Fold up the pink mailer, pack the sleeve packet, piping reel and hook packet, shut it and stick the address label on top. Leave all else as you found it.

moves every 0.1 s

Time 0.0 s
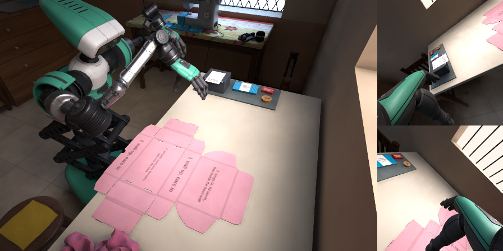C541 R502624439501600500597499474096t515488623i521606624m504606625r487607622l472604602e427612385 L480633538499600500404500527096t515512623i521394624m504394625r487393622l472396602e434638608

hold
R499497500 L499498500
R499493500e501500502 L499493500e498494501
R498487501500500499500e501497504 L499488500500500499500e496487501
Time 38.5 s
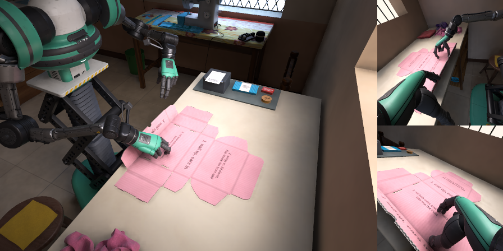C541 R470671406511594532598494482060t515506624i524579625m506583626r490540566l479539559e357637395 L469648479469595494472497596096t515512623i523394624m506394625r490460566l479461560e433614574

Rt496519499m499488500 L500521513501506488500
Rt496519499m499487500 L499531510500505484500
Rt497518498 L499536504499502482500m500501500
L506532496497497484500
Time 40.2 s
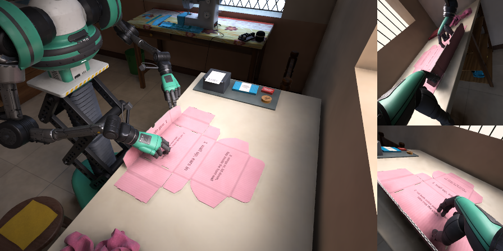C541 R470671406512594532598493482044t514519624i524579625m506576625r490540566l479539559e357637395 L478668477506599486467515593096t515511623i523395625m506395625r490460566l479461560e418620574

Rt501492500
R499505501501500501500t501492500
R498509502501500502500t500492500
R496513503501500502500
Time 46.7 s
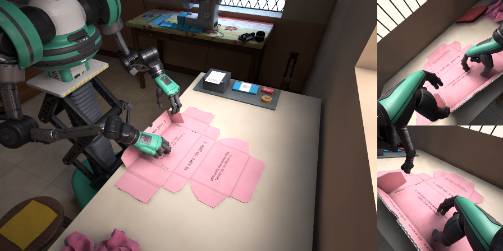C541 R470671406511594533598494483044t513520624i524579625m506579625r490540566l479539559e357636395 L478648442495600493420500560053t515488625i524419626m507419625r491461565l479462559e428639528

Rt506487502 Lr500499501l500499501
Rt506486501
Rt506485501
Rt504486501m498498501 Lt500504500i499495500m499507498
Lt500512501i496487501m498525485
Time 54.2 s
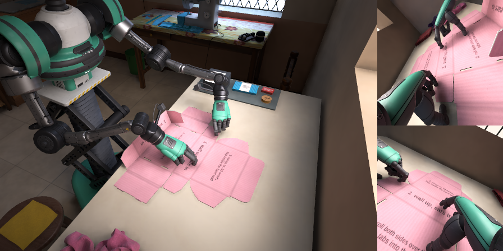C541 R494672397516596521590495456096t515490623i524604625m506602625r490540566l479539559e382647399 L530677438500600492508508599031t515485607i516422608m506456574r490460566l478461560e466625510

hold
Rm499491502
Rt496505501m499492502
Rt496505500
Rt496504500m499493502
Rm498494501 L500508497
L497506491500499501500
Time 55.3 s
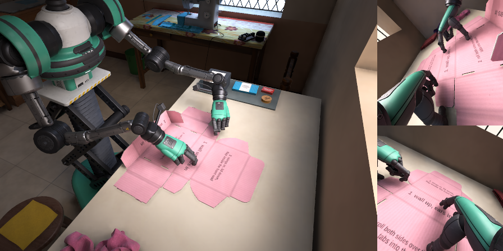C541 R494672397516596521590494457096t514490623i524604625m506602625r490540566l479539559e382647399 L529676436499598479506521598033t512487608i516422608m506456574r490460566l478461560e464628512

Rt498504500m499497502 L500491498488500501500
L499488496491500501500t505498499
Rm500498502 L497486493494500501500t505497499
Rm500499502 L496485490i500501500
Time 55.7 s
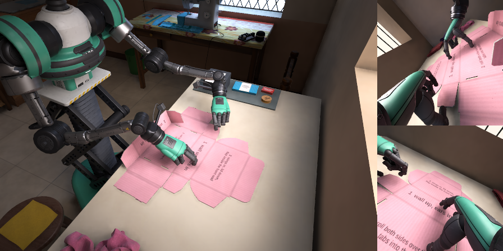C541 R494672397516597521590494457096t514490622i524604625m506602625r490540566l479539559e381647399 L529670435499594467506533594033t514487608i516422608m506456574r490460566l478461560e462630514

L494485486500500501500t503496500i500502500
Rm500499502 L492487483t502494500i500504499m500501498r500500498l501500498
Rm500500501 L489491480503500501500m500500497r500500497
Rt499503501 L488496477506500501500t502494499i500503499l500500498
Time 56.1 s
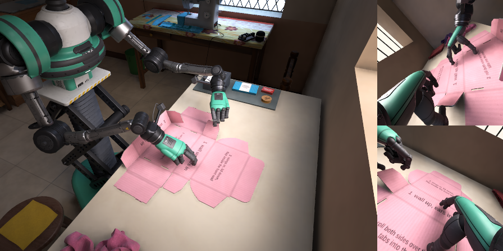C541 R493672397516597520590494456096t514491622i524604625m506603626r490540566l479539559e381647399 L527662432499595468506532595030t513486607i516425607m506456573r490460564l479461558e463630514

Rm500500501 L486502473507501501500t503493499i500503500m500500498r500500498l500499498e504495494
Rm500500501 L483509470505504501500t503493499i500503500m501500498r500499498e505494495
Rm500501501 L483518471503506502500t503493499i501505499m501500498l500499498e501496491
L484525474501506502500t502496500i501505499m500500498l500500499
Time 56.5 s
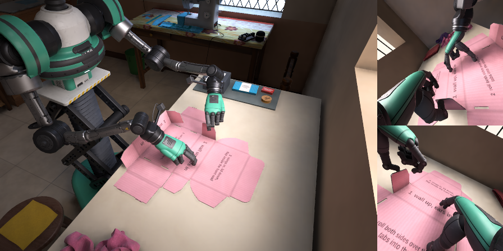C541 R493672397516596521590495456096t515492623i524604625m507603626r490540566l479539559e382647399 L519661422498597477511523597016t516474605i517429606m507456570r490459562l479460556e465627510

L488524478499506501500t501499500i501505499m500500498r499500498l500500499
L490517481499507500500
Rm498503500 L492520484499507500500t501499501i500501501m500500501r499500500
Rm498504500 L494524487500506500500t501498501i500502501r500500501l501500501
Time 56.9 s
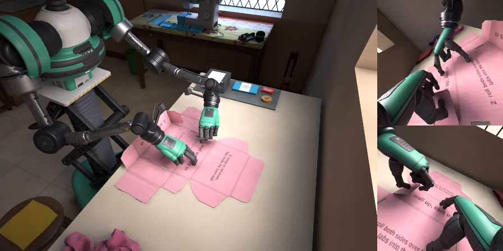C541 R493672397516596521590495456096t515491623i524604625m507602625r490540566l479539559e381647399 L514670414495597476521524595013t517473605i518434606m506456568r490459560l478460555e464626503

L497520492500504500500t500497500i500503500
L500510496t500496499i500504499
Rm498504501 L502496499501501500500t500501501i499498501m500500505r500500502l500500502
Rm499505501 L503484501504500500500t500503502
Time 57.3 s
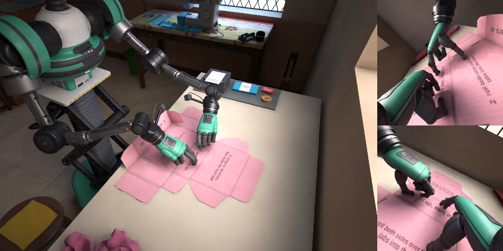C541 R494672397515596521590495457096t515491623i524604625m506603625r490540566l479539559e382647399 L513674412494597477525524594009t517470605i518436606m506456571r490459562l479460556e464625500

Rm499505501 L505475503505500499500t500507502i499494501m500500503r500500502
L506472504506500499500t500505502i500499501m500500501r500500502l500500502
Rm499506501 L508471507507500499500t499506500i499495500r500500502
L511470511508500499500t500502499i500498500
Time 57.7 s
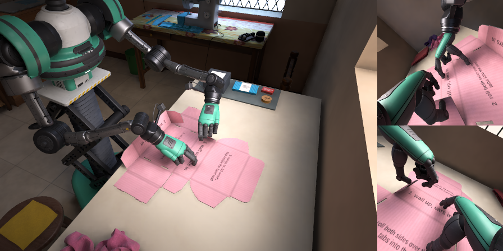C541 R493672397516596521590495457096t515491623i524604625m506603625r490540566l479539559e382647399 L515662415497599486525515596018t517477607i517431608m506456574r490459565l478460559e467622502

L513477522507500499500t499504499i499494500r500501501l500501501
Rm499507500 L515488537i500497500
L513500547t499505501i499494500l501501500
L510506549t500504501i500495500
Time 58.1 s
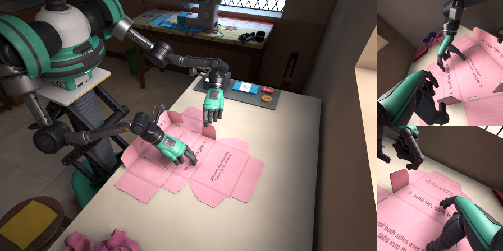C541 R493672397516596521590495457096t515491623i524604625m507603625r490540566l479539559e381647399 L520655430498600491525509596025t516481606i516425608m506456574r490460566l478461560e470621511

Rm498507500 L505511548i499496500
L499517547
L495521546t500501500
L494521546
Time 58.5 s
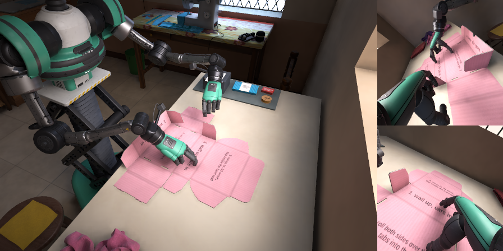C541 R493672397515596521590495457096t515491623i524604625m506607625r490540566l479539559e382647399 L520661451498600491525509596030t516484607i516422608m506456574r490460566l479461559e465627527

L495521546
L495521545e485505536
Rm499501501 L496522532
Rm499499501 L498522514
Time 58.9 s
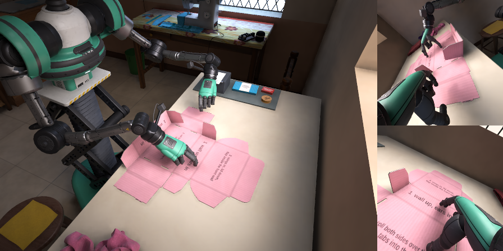C541 R494672397515597521590495457096t515491623i524604625m506609625r490540566l479539559e382647399 L517669469498600491525509596030t516485607i516422608m506456574r490460566l479461559e459630541

Rm499498501 L500521501
Rm499497501 L501517497
Rm499496501 L501515497
L501513498
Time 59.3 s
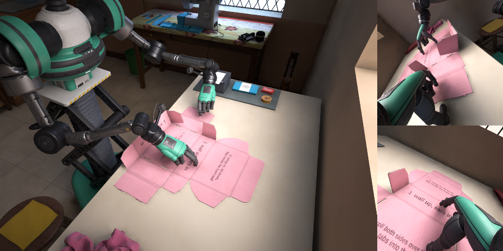C541 R494672397515596521590495457096t515490623i524604625m506608625r490540566l479539559e382647399 L517677469498600491525509596030t516485607i516422608m506456574r490460566l479461559e458632540

Rm499495501 L501510499
Rm499494502
Rm499493502 Lt499501500
Rm499492502
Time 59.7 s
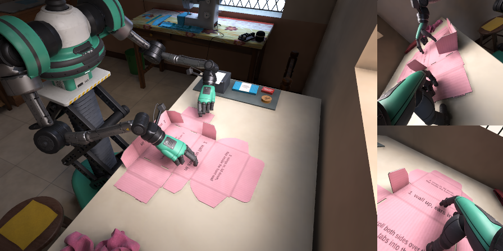C541 R494672397515596522590496457096t515490623i524604625m506609625r490540566l479539559e382647399 L517677469499600492525508597030t516484607i516422608m506456574r490460566l479461559e458632540

Rm499491502
hold
Rm499490502
Rm499489502
Rm499488502 Lt499502501
hold
Rt497504500m499487502
Rm499486502
hold
Rt497504501m499485503 Lt498502501
Rm499484503
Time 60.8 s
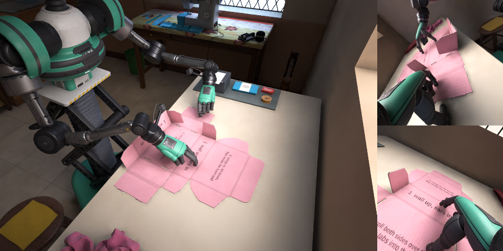C541 R494672396516596521590495457096t515490622i524604625m506606625r490540566l479539559e382647399 L517677469499600492525508597030t516484607i516422608m506456574r490460566l479461559e458632540

hold
Rm499485502
hold
L501508498
L499508495
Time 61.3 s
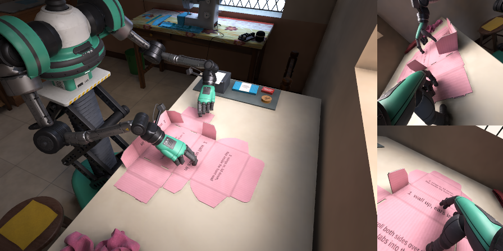C541 R494672396516596521590494456096t515490622i524604625m506602625r490540566l479539559e382647399 L517677469499600492525508597031t516485607i516422608m506456574r490460566l479461559e458632540

L496507491t498501500
Rm499490502 L495507489
L495506490497500502500
Rm499491502 L497503494492500503500t501500500
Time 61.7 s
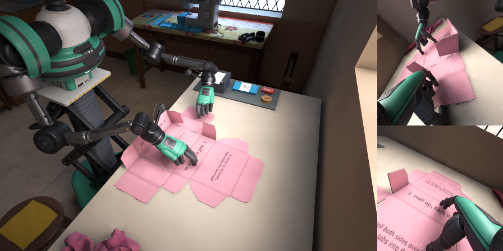C541 R494672396516596521590494456096t515490623i524604625m506602625r490540566l479539559e382647399 L515677466498600491524509597032t513486607i516422608m506456574r490460566l479461559e457633539

Rm499492502 L499500498488500504500t502500500
L500495498488500504500t503499500
Rm499493502 L500491498490500503500t504498500
L499487496493500502500
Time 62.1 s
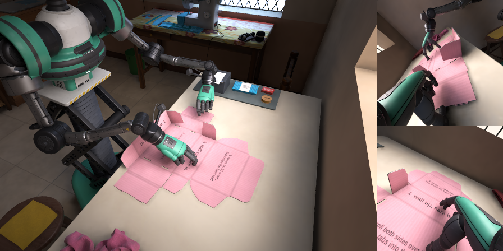C541 R494672396516596521590494456096t515489622i524604625m506602625r490540566l479539559e381647399 L515674466494597476524525594032t514487608i516422608m506456574r490460566l479461559e456634540

Rm499494502 L498484494495500502500t504497499
L496483490
Rm500495501 L495483487t503496498
L493484483501500500500t502496498
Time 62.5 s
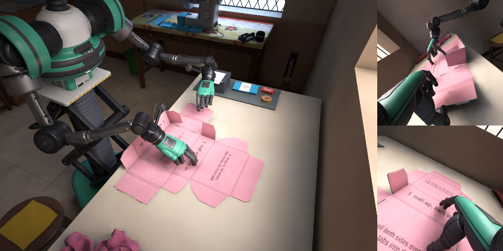C541 R494672397516597520590494457096t513490622i524604625m506602626r490540566l479539559e382647399 L514667464493596472523529593032t516487608i516422608m506456574r490460566l479461559e456634541

Rm500496501 L492486480502500500500
Rt500504500m500496502 L490490477504500500500t501496498
L489494476504500500500
Rm501496502 L489498477501500500500t499498499
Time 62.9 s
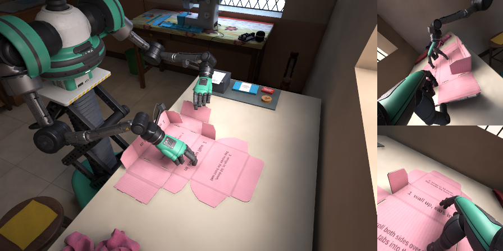C541 R493672397516597521590495456096t514490622i524604625m506603625r490540566l479539559e382647399 L510660458495597478524523594028t518482606i516422608m506456574r490460566l479461559e457633539

Rm500496502 L495500486498500501500
Rt500503501 L505499504496500502500t499501500
Rm499496502 L513499520495500502500t499502501
Rm499497502 L516505526495500501500t499502501
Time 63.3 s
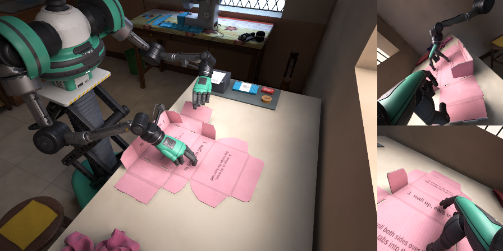C541 R494672396516596521590494456096t515490622i524604625m507602626r490540566l479539559e381647399 L510659458493596473524527593028t517482606i516422608m506456574r490460566l479461559e457633540

L515513525496500501500t499502501
Rm499499501 L513522520496500502500
Rm499499501 L509526513496500502500t500501500
Rm499499501 L503527502496500501500
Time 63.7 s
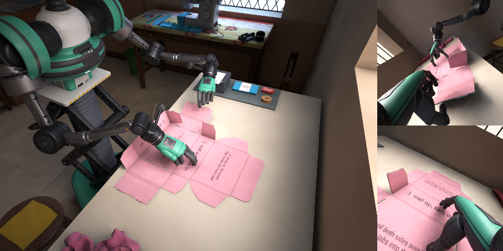C541 R494672396516597521590495457096t514490622i524604625m507602626r490540566l479539559e381647399 L515666467491594467523534591030t516484607i516422608m506456574r490460566l479461559e456633541

Rm499500501 L498522492496500501500t500499500i500501500
L493513483t500499500
L492503481501500500500t500497500i500504500
Rm499501501 L493493485504500499500t500496499i500503499
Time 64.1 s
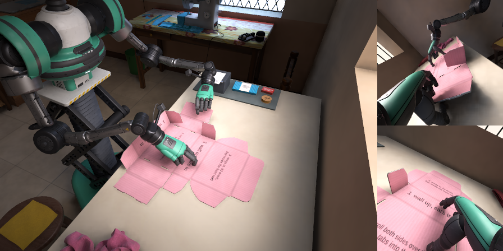C541 R494672396516597521590495457096t514490622i524604625m507603625r490540566l479539559e382647399 L512672462491593464523537590028t516483607i516423608m506456574r490460566l479461559e454636539

Rt501504500 L496487490507500498500t500499500i500501500
Rm498501501 L497487491510500498500t501497500i501505500
Rt501503501m498501501 L497490491513501497500t501497499i501504499m500500499
Rt501503501m498501501 L496493493515504497500t501492498i501508498m500500497r500499498l500499498
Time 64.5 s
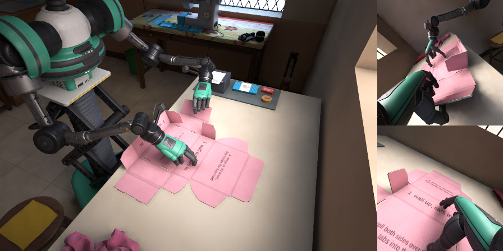C541 R493672397516597521590495457096t514490622i524604625m506603625r490540566l479539559e381647399 L510666458494597478525523594023t516480607i517428607m506456574r490460566l479461559e456634539

L496495495515506496500t501491497i501507497r500500497l501500497
Rm499502501 L496497494515505496500t501488497i501510496m500500497r500500497l501500497
Rt502504501m499503501 L497498493512504497500i501507497m500500497r500500497l501500498
L499499495506502498500t502488497i501509498m500500497r500500497l500500498
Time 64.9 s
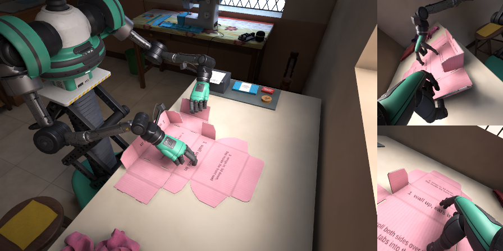C541 R494672397516597521590495457096t514490622i524604625m506603625r490540566l479539559e382647399 L508665457500600499533501595009t516472605i519438603m506456570r490460563l479461556e461631536

Lt502487496i501507499m500500497r500500497l500500498
Rm499503501 Lt503486495i501507499m500500497r500500497l500500498
Lt502488497i500503501m500500497r500500497l500499498
Rm499504501 Lt502487495i500503500m500500497r500500497l500499498
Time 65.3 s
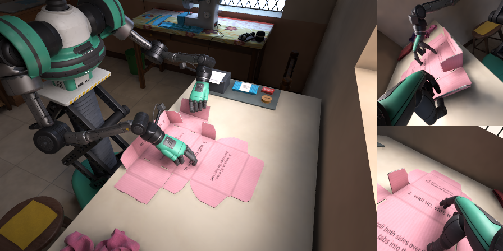C541 R493672397515597521590495457096t514491622i524604625m506603625r490540566l479539559e382647399 L508664458501600500534499594002t516469605i520446602m507456566r490458562l479460554e461630536

Rt503503501 Lt502487494m500500497r500500497l500499498
Lt503487493i501502499m500499498r500500497l500499498
L501502495499499501500r500500497
Rt504503501 Li500501500m500499499r500500498l500499499
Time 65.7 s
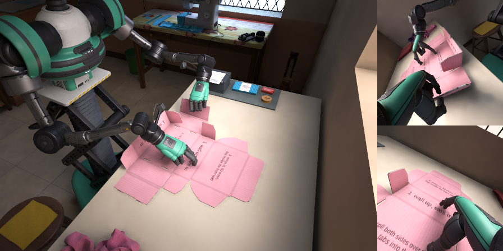C541 R493672397515597521590495457096t514491623i524604625m506603625r490540566l479539559e382647399 L508664458501600501534499594000t517467606i520448602m507456563r490456561l478459551e461630536

Rm500505501 Lr500500498
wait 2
Rt504502500
Rt505502500m499505500
hold
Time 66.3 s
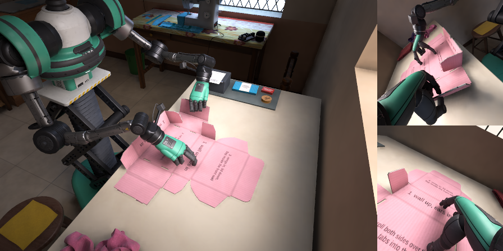C541 R493672396516597521590495457096t514491622i524604625m506604626r490540566l479539559e381647399 L508664458501600501534499594000t517466606i520449602m507455562r490454561l478458551e461630536

Rt505502501
Rm499505500
hold
Rt506502501
Rm499504500
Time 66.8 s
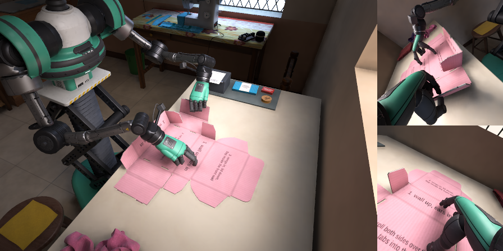C541 R493672396515597521590495457096t514491623i524604625m506606625r490540566l479539559e382647398 L508664458501600501534499594000t517466606i520449602m507455562r490454561l478458551e461630536

hold
Rm499502500
Rm499501500
Rt506502501m499499501
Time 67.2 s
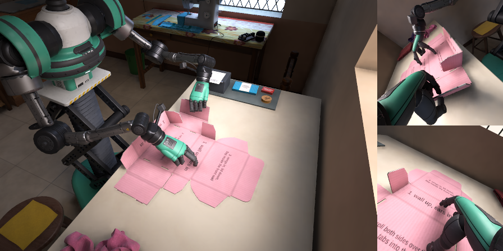C541 R494672396514597521590496457096t514491623i524604625m506608624r490540566l479539559e382647398 L508665458501600501534499594000t517466606i520449602m507455562r490454561l478458551e461630536

hold
Rt507503500m499498501
Rm499497501
R499514502t504503501m499496502
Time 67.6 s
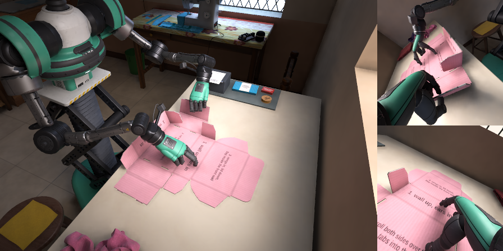C541 R493672396515597521590496457096t517490622i524604625m506609624r490540566l479539559e382647398 L508665458501600501534499594000t517466606i520449602m507455562r490454561l478458551e461630536

Rt503503501m499495502
Rm499494502
Rm499494502
Rm499493502
Rt502503500m499492502
Rt501503500
Rt501504501m499491502
Rt500504501
Rm499490502
Rm499490503
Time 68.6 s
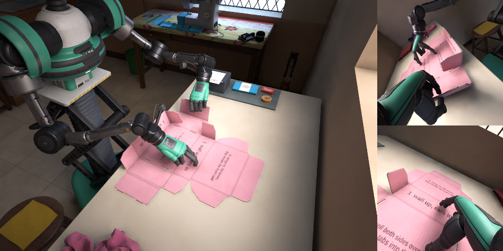C541 R494672396515597521590495457096t517489622i524604625m506607624r490540566l479539559e382647398 L508665458501600501534499594000t517466606i520449602m507455562r490454560l478458551e461630536

Rt500505501m499489503
Rt499505501
Rm499488502 Lr500501499
hold
Rt499505501m499487502
Rt498505501
Rm499486502
hold
hold
Rt498505501m500485502
Rt497506501
Rm500484502
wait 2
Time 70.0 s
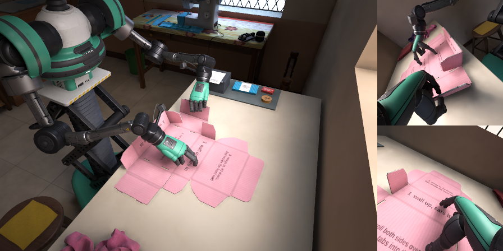C541 R494672396516597521590495456096t516489622i524604625m507605625r490540566l479539559e382647399 L508665458501600501534499594000t517466606i520449602m507455563r490454561l478458551e461630536

Rt497506501m499485502
hold
Rt497505501
Rm499488502
hold
Rt497506501
Rm499489502
Rm499490503
hold
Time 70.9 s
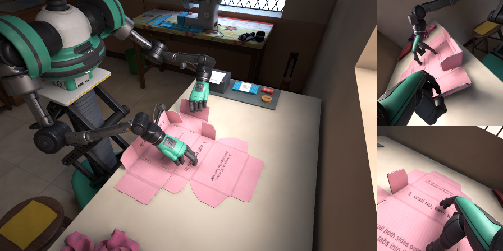C541 R494672396516596521590494456096t515489622i524604625m506603625r490540566l479539559e382647399 L508665458501600501534499594000t517466606i520449602m507455562r490454561l478458551e461630536

hold
Rm500491502
hold
hold
Rm500492501
hold
Rm499493501
hold
hold
Rm499493502
Rm499494502
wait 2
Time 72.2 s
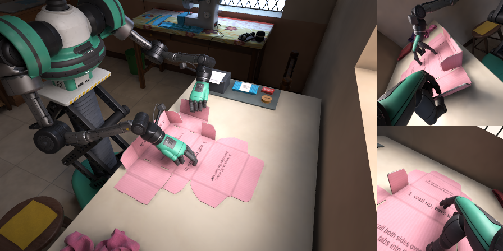C541 R494672397516596521590494456096t515490622i524604625m506603625r490540566l479539559e382647399 L508665458501600501534499594000t517466606i520449602m507455562r490454561l478458551e461630536

Rm500494502 L500499495500499501500
L495492491503498500500
Rt498505501m500495502 L489485486507498499500
L487481480510498498500
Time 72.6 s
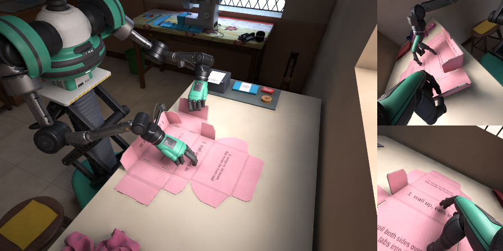C541 R494672396516597521590495456096t513490622i524604625m506603626r490540566l479539559e382647399 L506661456503600507533493594000t517466606i520449602m507455563r490454560l478458551e462629535

L489481477512498497500
Rt501504501 L489485474512499497500
Rt502504501m499495501 L488489472512499497500
L488493470512498497500t502488492
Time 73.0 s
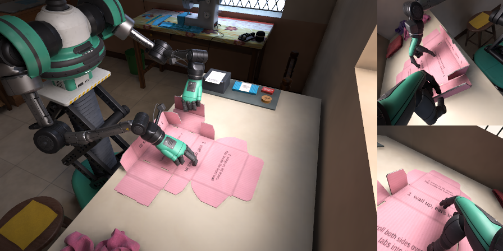C541 R494672396516597521590495457096t512490622i524604625m506604626r490540566l479539559e382647399 L501653449510596525532473591001t517467607i520449602m507454563r490453560l478458551e468625525

Rt503504501 L487498470513498497500
Rt504503501 L487502469513498498500
Rt504503501 L487507469512498498500
Rt504503501m499495502 L488511471512498498500t503487491e502489468
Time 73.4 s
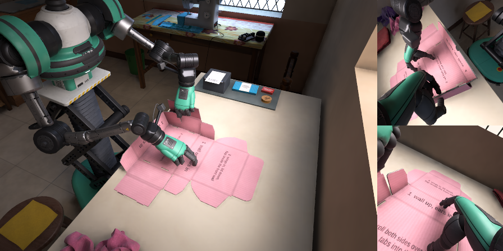C541 R494672396515597521590495457096t513491622i524604625m507604625r490540566l479539559e382647398 L495650438517589543529454584001t516468607i520449602m507455562r490454560l478458551e470620510

Rt504503501 L489515475511498498500e502486472
Rt505503501 L495514485507498500500r500501499e501492484
L500511495502498501500t502489495m500500501e499499495
L502509499t502491496i499497502m500501503r500502500l500501501
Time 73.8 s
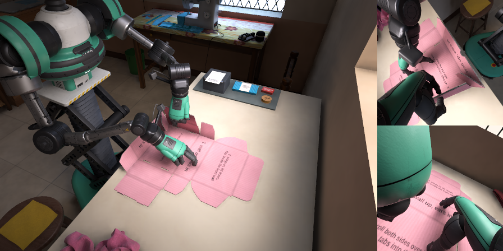C541 R493672396515597521590495457096t514491623i524604625m507604626r490540566l479539559e382647398 L492651431520582554527443577000t516466606i520449602m507455562r490454559l478458551e471615501

Lt502497499i499493504m500501504r500504503l500501503
Rt505503501 Lt501501500i498491505m500503508r500505506l501502507
Rm498496501 Lt501501500i499493504m500501509l500501505
Li499496502r500504505
